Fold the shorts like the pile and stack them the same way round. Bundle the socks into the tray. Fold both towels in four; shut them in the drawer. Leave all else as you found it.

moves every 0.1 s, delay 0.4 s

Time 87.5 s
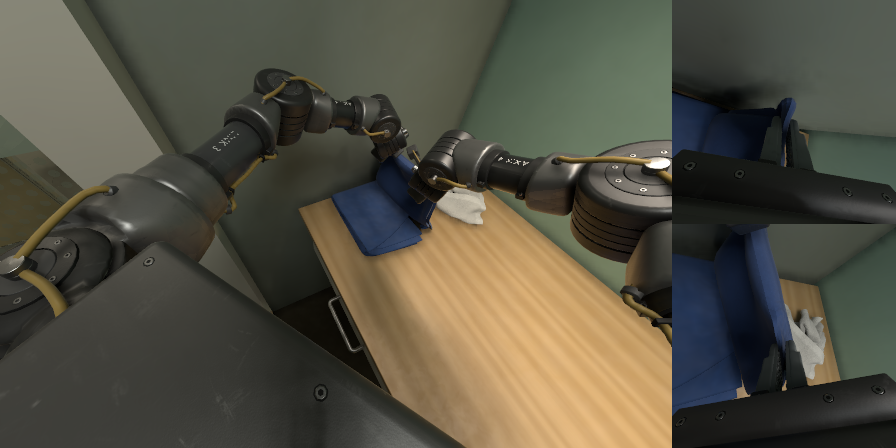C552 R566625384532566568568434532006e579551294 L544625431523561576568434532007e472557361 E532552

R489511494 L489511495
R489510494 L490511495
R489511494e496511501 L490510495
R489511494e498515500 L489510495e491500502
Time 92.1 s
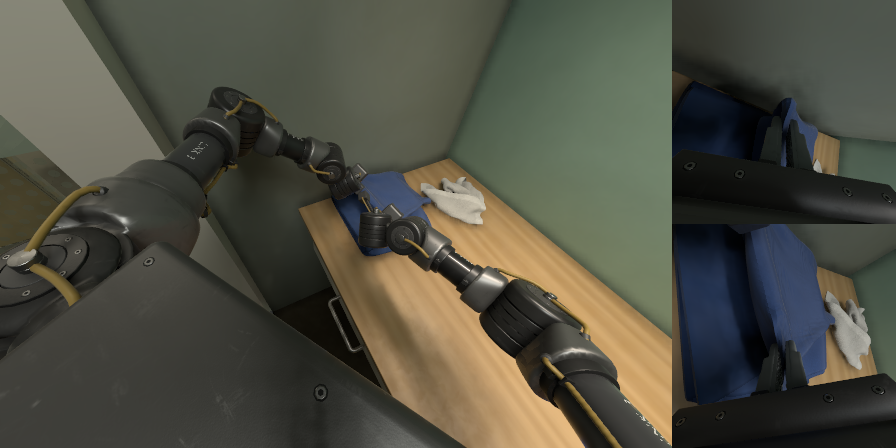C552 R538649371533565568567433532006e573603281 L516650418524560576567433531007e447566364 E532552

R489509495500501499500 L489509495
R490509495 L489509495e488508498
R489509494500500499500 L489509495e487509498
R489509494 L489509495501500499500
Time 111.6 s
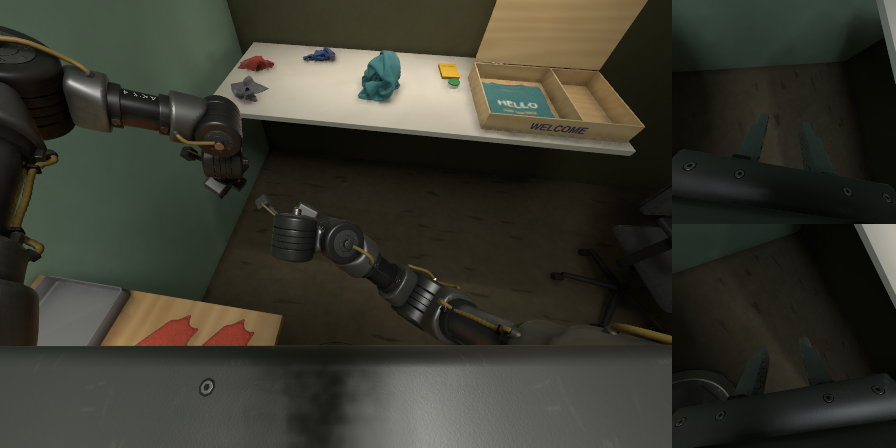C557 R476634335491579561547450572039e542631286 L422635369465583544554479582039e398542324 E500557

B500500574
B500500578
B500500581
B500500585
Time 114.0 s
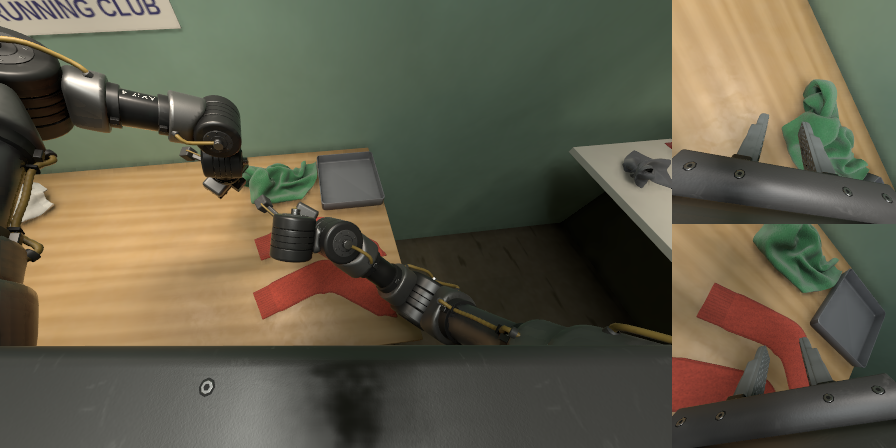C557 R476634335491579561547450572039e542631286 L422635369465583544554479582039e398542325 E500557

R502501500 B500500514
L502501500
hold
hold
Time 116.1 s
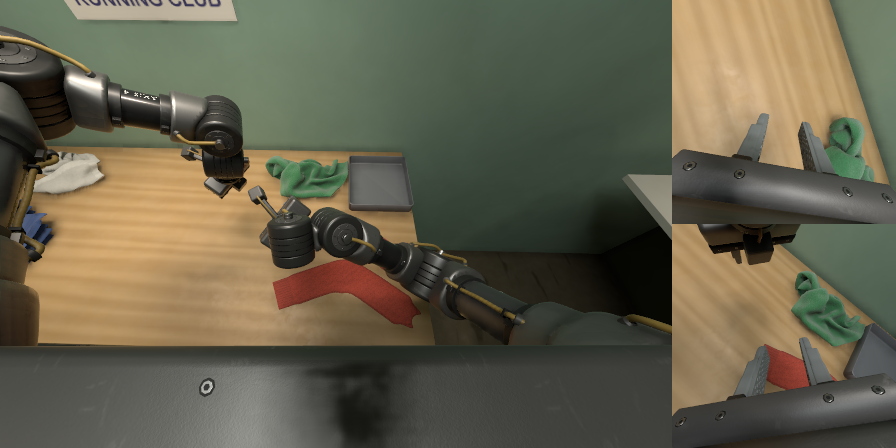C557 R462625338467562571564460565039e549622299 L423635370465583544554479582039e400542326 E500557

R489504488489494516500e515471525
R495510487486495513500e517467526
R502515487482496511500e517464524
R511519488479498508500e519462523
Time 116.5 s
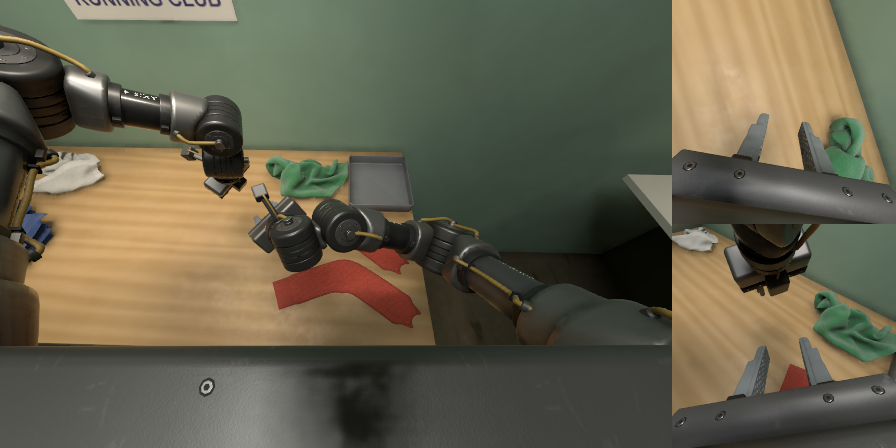C557 R454622335447554566568481570039e554612311 L423635369465583544554479582039e400542326 E500557

R519523490476501504500e518460522
R527525492474504501500e518456521
R535526495474507498500e518455518
R542525498474511495500e518454516
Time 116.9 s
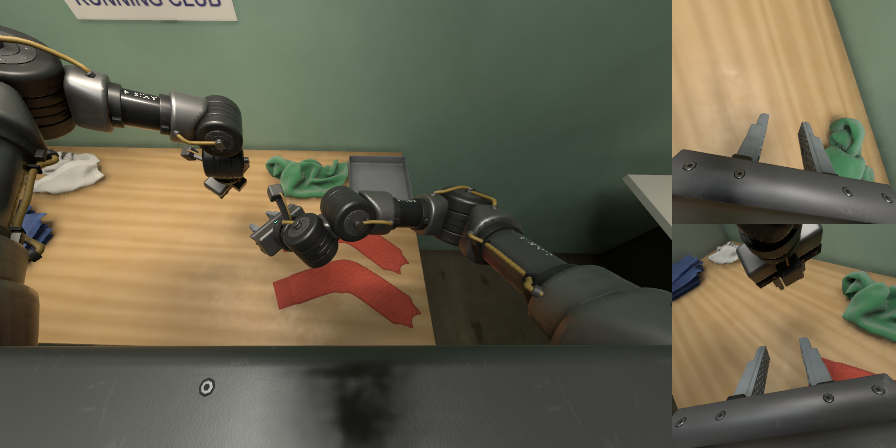C557 R455627330435557550566509575039e562598321 L423635370465583544554479582039e400542326 E500557

R549523501474515492500e517454513
R555520503474518490500e517454510
R559517504475521489500e516455507
R561513505477523488500e516456505
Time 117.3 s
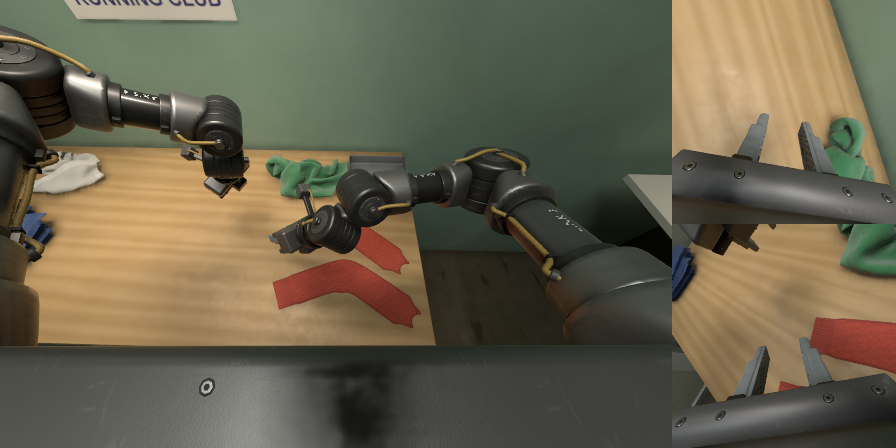C557 R468636328440573533573533560039e569580328 L423634370465583544554479582039e400542326 E500557

R562508505480525487500e515459503
R561504504482526487500e514460501
R559500504484527487500e512463499
R554497503487526488500e510469498
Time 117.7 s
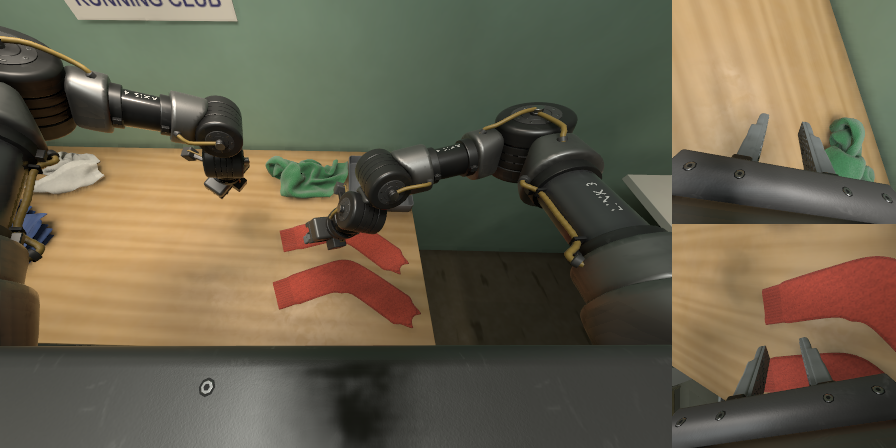C557 R491643330459589520590536525039e577563331 L423635369465583544554479582039e400542326 E500557

R550496502489525488500e510472497
R544494501491523489500e508474497
R538493501493520491500e508478496
R533493500494518492500e507481496
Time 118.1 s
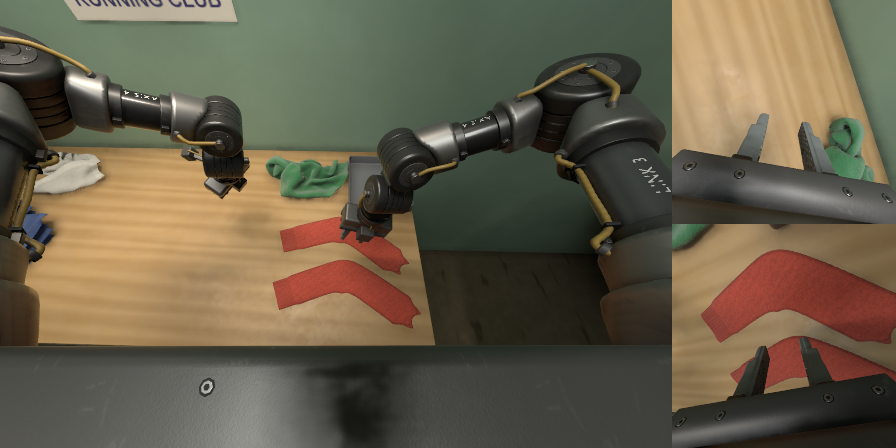C557 R514644331480597510596522482039e583549331 L423635370465583544554479582039e400542326 E500557

R527495499495515493500e505485497
R519495499497511495500e503488498
R513497499498507497500e502493498
hold
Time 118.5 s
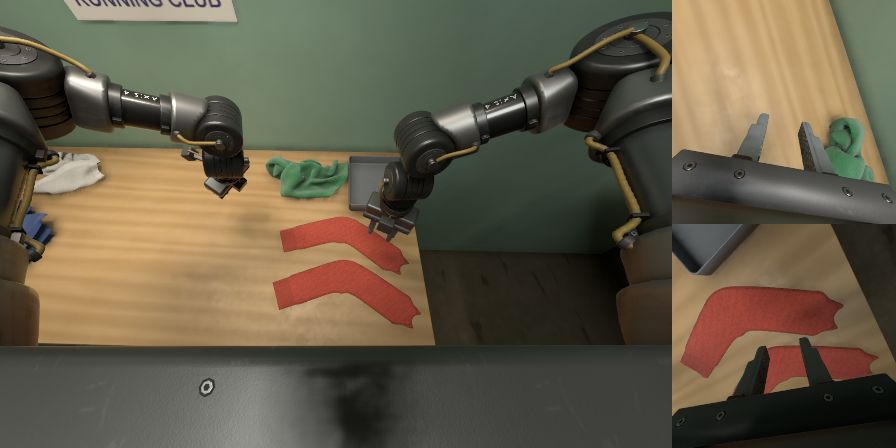C557 R531640331494600503588506453039e587539329 L423634369465583544554479582039e400542326 E500557

R502500500500501499500
hold
R500501500
hold
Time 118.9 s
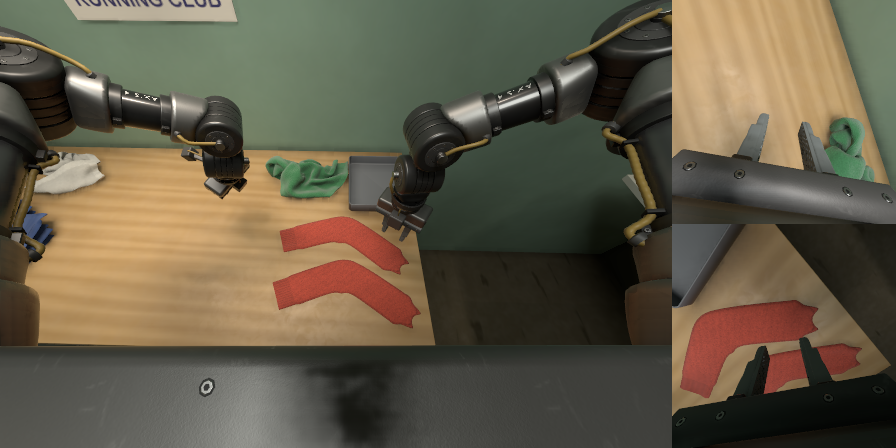C557 R537639331499600500582500443039e588536328 L423634369465583544554479582039e400542326 E500557

hold
hold
L505502497498502499503
L511503493496505499500e502494500
L518504489493509498500e505492501
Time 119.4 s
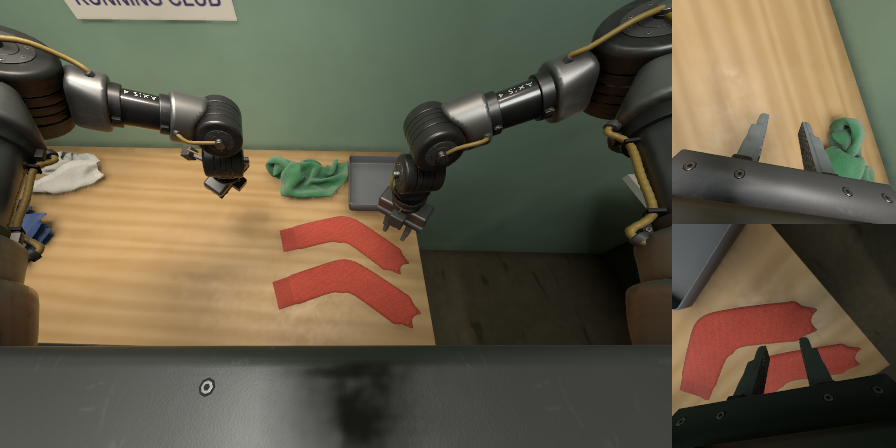C557 R537639331500600500582500443039e587536328 L423634370465583544554479582039e400542326 E500557

L524504487491512497500
L527504485490513497500
L527504485490513497503
L527505485489513496500
L527506486489513496500
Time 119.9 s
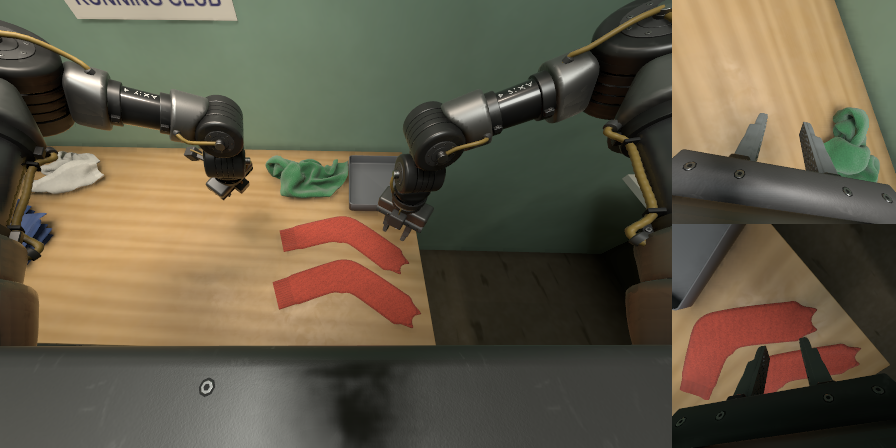C557 R537639331500600500582500443039e588536328 L428636366471587541560484578042e401540327 E500557

L526506486490512497500
L527505485490512497500
L527505485489513497500
L526505485489513496504
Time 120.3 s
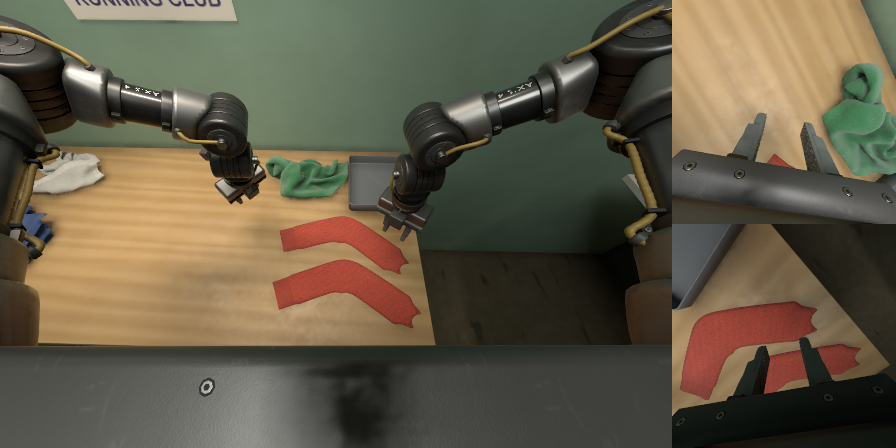C557 R537639331500600500582500443039e587536328 L439637360482593532573491567045e402540327 E500557

L526505485490513496500
L526505485490513496505
L527505485490512497500e515500504
L526505486490512497500
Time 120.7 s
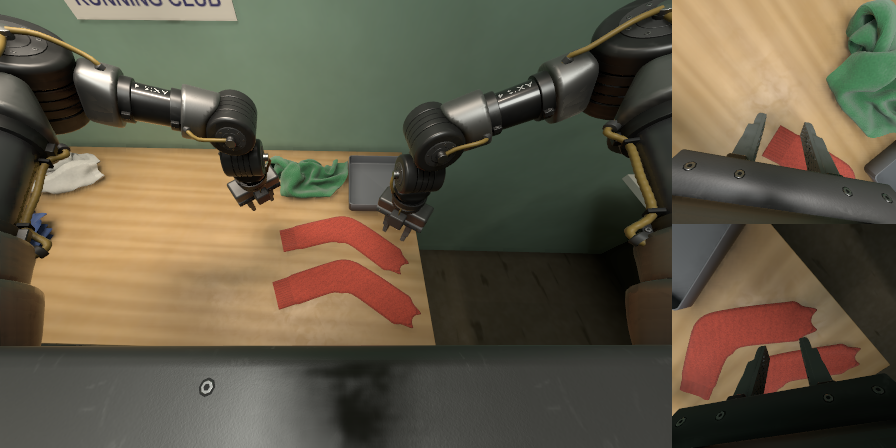C557 R537639331500600500582500443039e587536328 L449639354490597520584497554045e406541328 E500557

L522504489491510498500
L516503491493508498500
L508502495
hold
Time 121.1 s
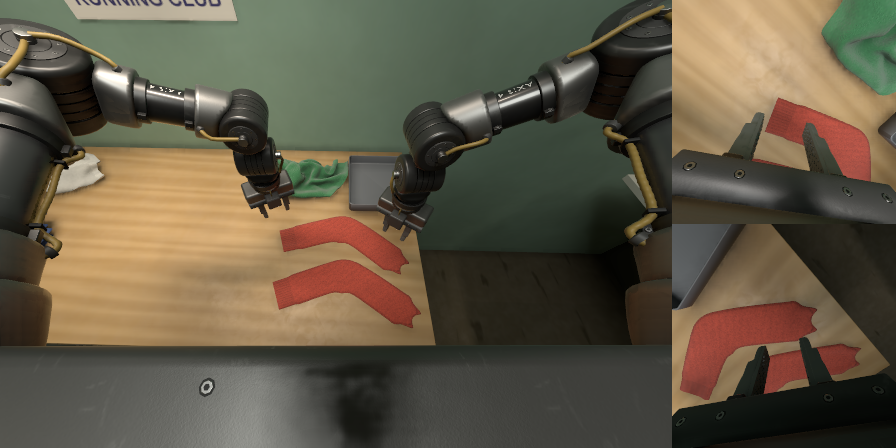C557 R537638331500600500582500443039e588536328 L460640348497600508592499539050e412542330 E500557

hold
L500501500
hold
R501504499499500500503 L500504500
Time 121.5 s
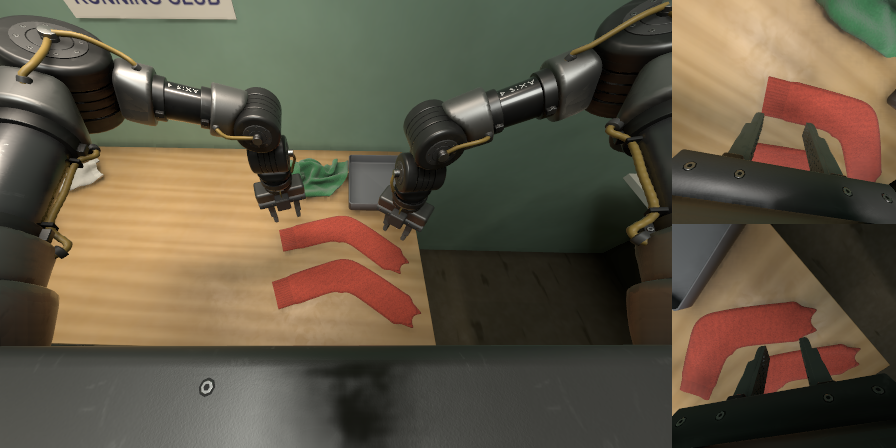C557 R537638331500600500582500443039e587535328 L466641345500600500595500530050e414542331 E500557

R501508498499501500500 L500507499
R501514498500502500504 L500513499
R501520497 L500518499
R502525496500502500500 L501522499
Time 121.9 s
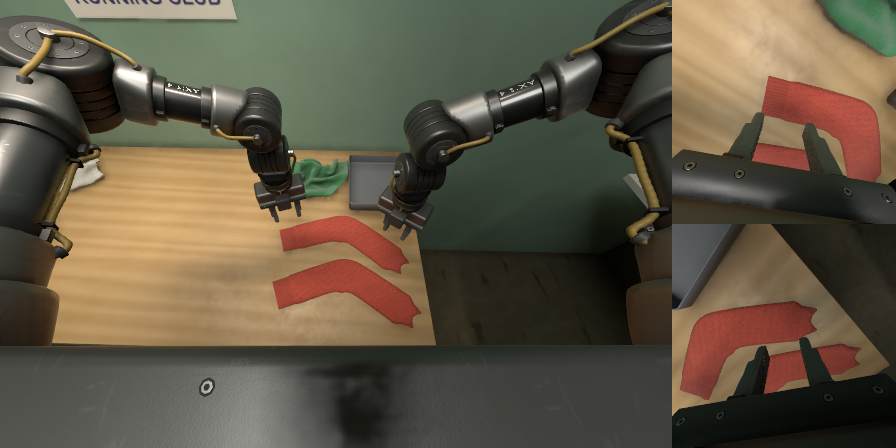C557 R537638331500600500582500443039e587536328 L466641346500600500595500530050e414543331 E500557

R502525496500503500500 L501523499
R502525496500503500504 L501523499500501500500
R502525495500503500500 L500523499
R502526496500503500500 L501523499
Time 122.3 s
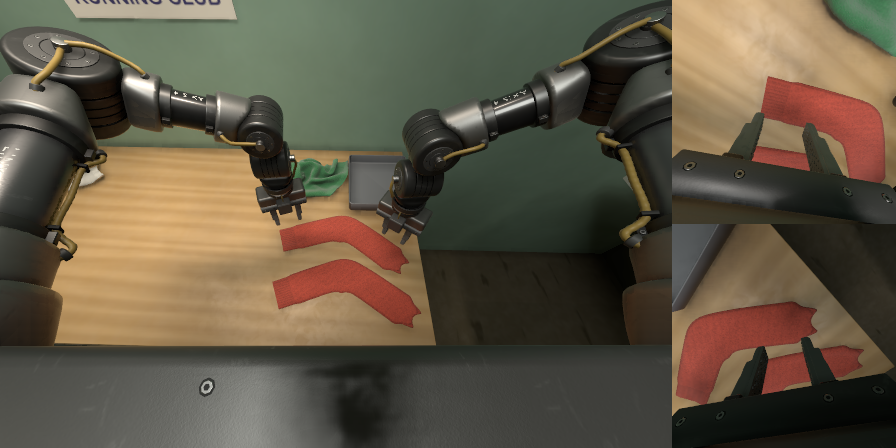C557 R537644330500600500581500442043e587542329 L466646345500600500595500530050e415548331 E500557

R502526496500503500500e499517501 L501523499
R502523496500502500503 L501520499
R502517497 L501516499
R501512497500501500500 L500511499
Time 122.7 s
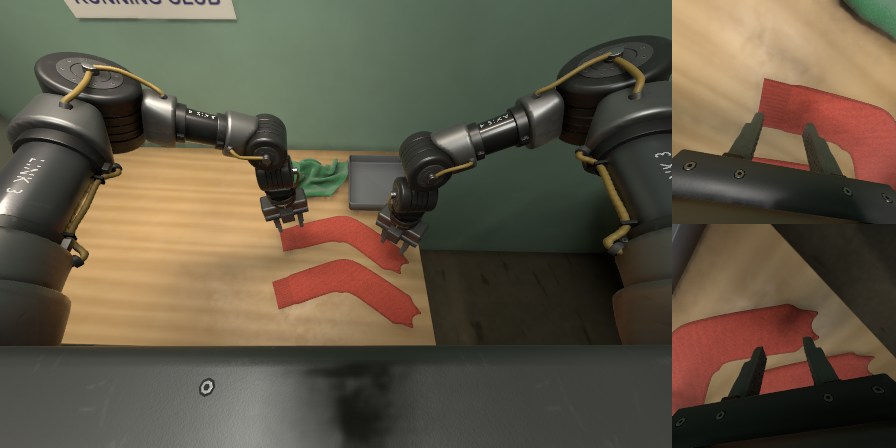C557 R538654328500600499578500438047e587551330 L466655345500600500596500529050e417554331 E500557

L500505499
hold
hold
hold
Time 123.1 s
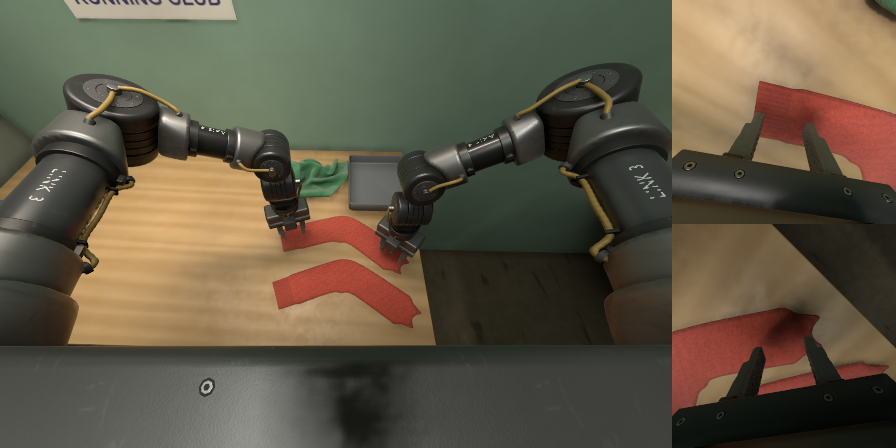C557 R539663327500600499577499436050e587556330 L467663344500600500596500529050e418560331 E500557

R500503500 L500503500
R500507500 L500507500
R500510500 L500510500
R500511500 L500511500
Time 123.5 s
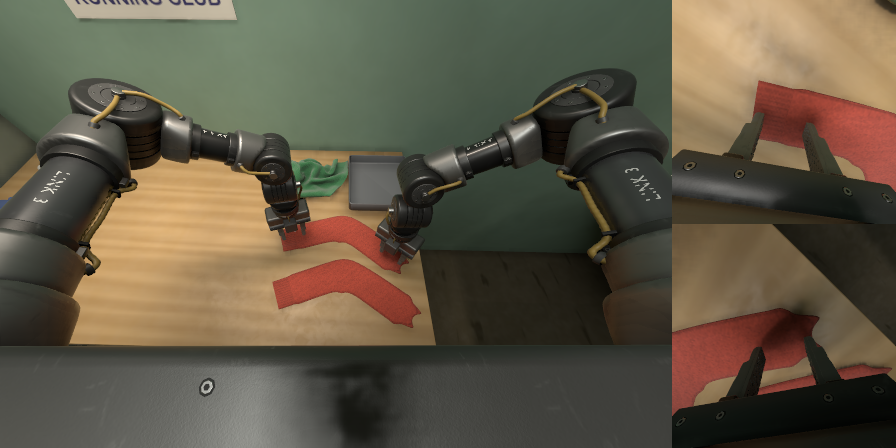C557 R539663327500600499576499436050e587556330 L466663344500600500596500529050e418560331 E500557

R500510500 L500510500
R500507499 L500507500
R500504500 L500504500
L500504500
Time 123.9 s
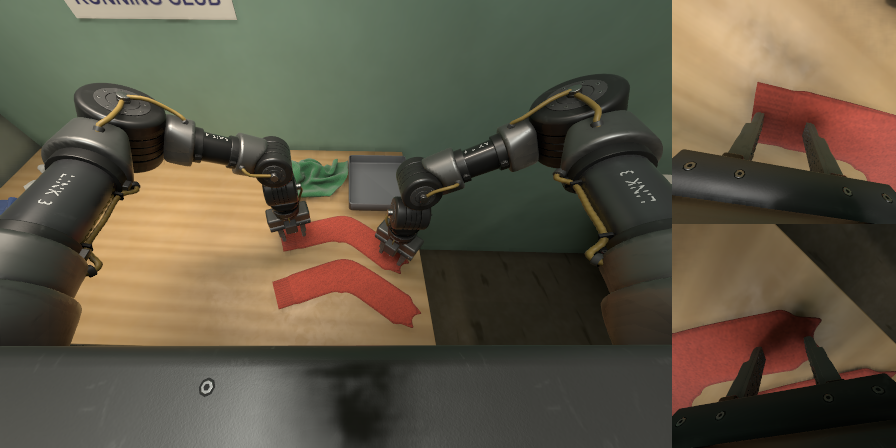C557 R539666327500600499576499436050e586559330 L466666344500600500596500529050e418562331 E500557

R500503500
hold
R500503500500500500492 L501503500500500500493
R499503501 L502503501
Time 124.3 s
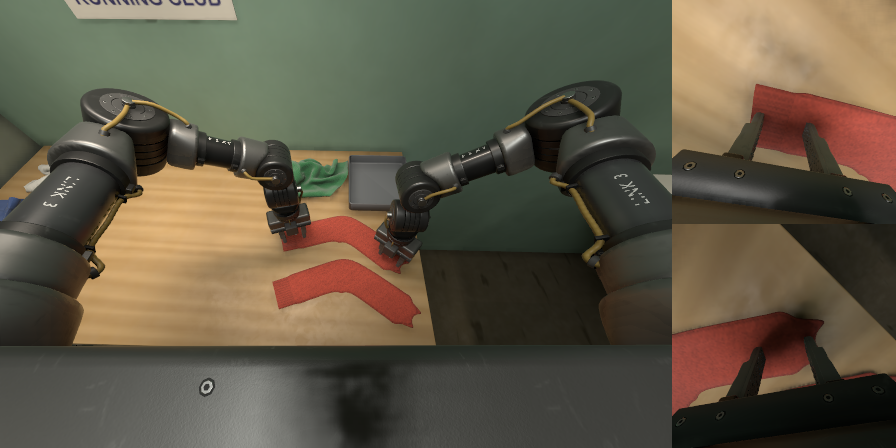C557 R539668327500600500576500436050e586560330 L466668345500600500596500529050e419563332 E500557

R498503502500500500490 L504503501500500500490
R498503503500500500494 L504503501500500500494
R497503503500500500490 L504504501500500500490
R497503503 L504503501
R498503502499500500494 L503503501500500499494
R498503503 L504504501
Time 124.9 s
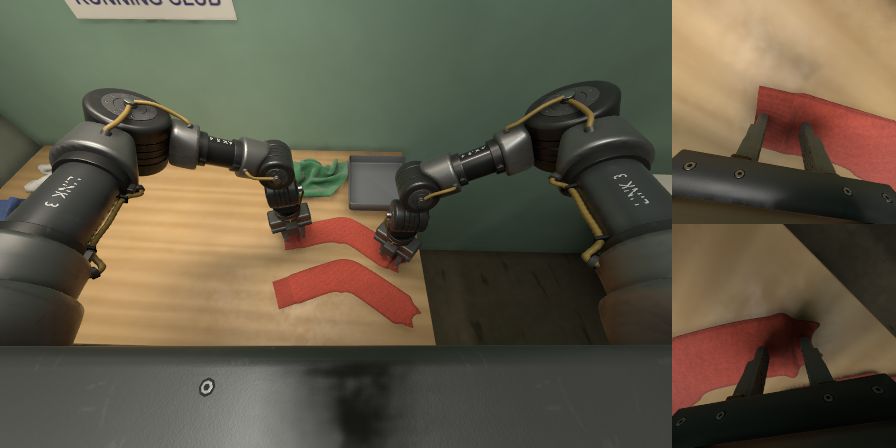C557 R538668327500600500576500436037e586560330 L467668345500600500596500529037e420563332 E500557

R498503503500500500493 L503503501500500500494
R497503503 L504503501
R498503503500500500494 L504504502499500500493
R497503503 L504503502
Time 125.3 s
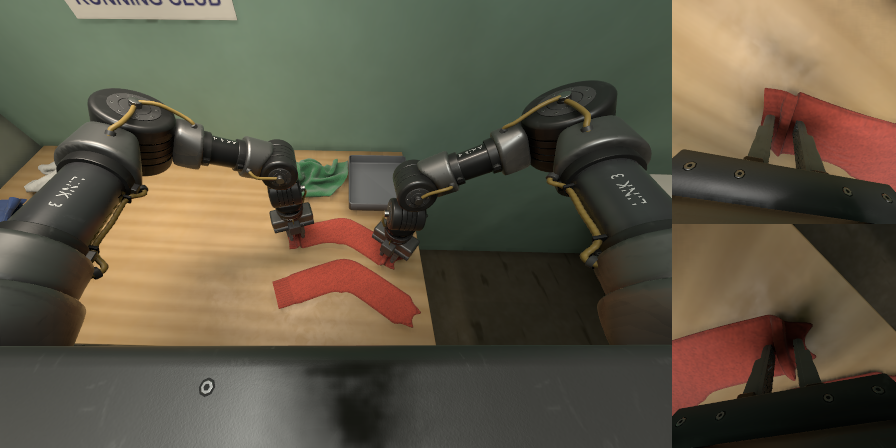C557 R537668328500600500577500436024e585560330 L469668345500600500596500529024e421563332 E500557

R497503503500500500496 L504503501500500500496
R497503503 L504504501
R497503503500500500495 L504504501500500500495
R497503503 L504503501
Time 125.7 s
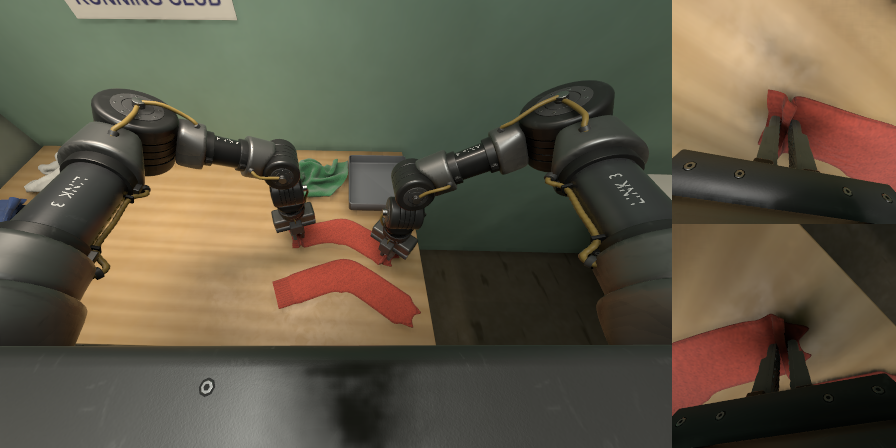C557 R536668329500600500577500436011e584560331 L470668346500600500596500529011e422564332 E500557

R497503503 L503503501
L502504501
hold
hold
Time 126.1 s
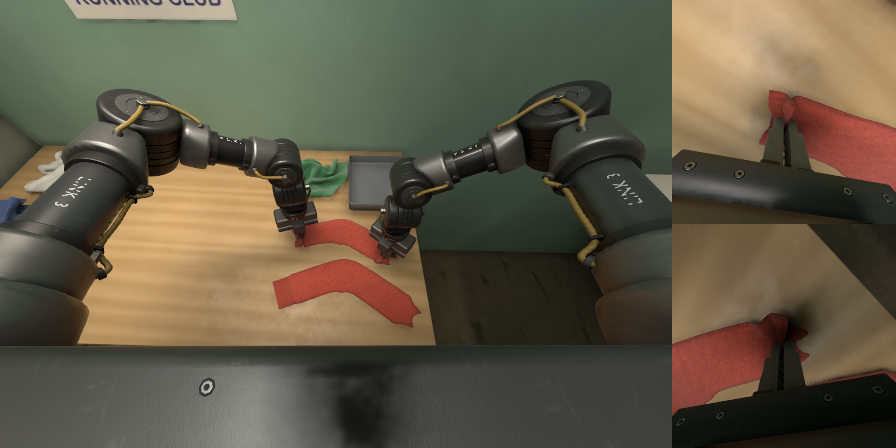C557 R535668330500600500577500436003e583560331 L471668346500600500596500529004e424564332 E500557

L500503500
hold
hold
hold
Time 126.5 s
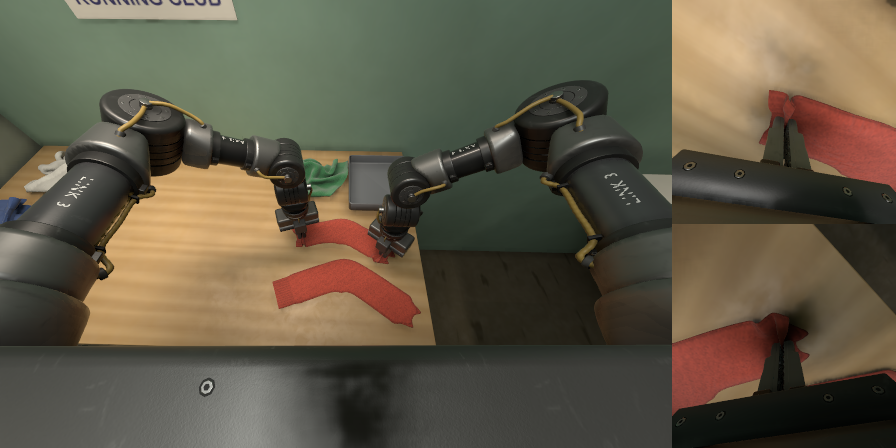C557 R534668331500600500577500436003e582560331 L472668346500600500596500529004e424564332 E500557

R500499501 L500499500
R500493502 L501494500
R500486502 L501487501
R500480501 L500481500
R500478499500501499500 L500477499500500499500
R500477499 L500477499
R499476497 L500477498
